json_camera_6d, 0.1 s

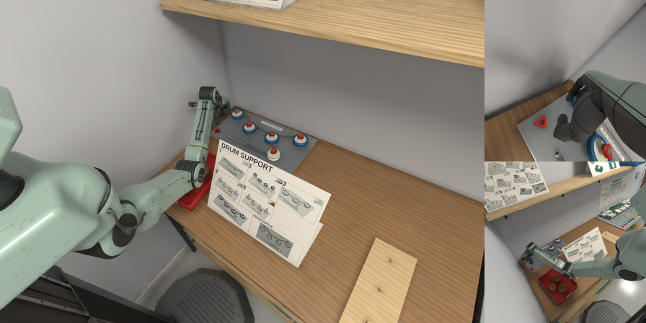R -111 -225 1240, 11 64 76, 18 -77 61, 21, tips 23 28 129, 23 84 130, 8 53 89, -13 49 79. Base. Camera 855, -10 -64 -76
{"arm": {"position": [-0.111, -0.225, 1.240], "rotation": [-0.976, -0.071, 0.204, 0.184, -0.768, 0.613], "gripper": 0.021, "thumb": [0.023, 0.028, 0.129], "index": [0.023, 0.084, 0.130], "middle": [0.008, 0.053, 0.089], "ring": [-0.013, 0.049, 0.079]}, "base": [0.000, 0.000, 0.000]}

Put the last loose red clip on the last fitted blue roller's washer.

{"arm": {"position": [-0.128, -0.195, 1.249], "rotation": [-0.987, -0.028, 0.156, 0.122, -0.763, 0.635], "gripper": 0.021, "thumb": [0.023, 0.029, 0.129], "index": [0.023, 0.084, 0.130], "middle": [0.008, 0.053, 0.089], "ring": [-0.013, 0.049, 0.080]}, "base": [0.000, 0.000, 0.000]}
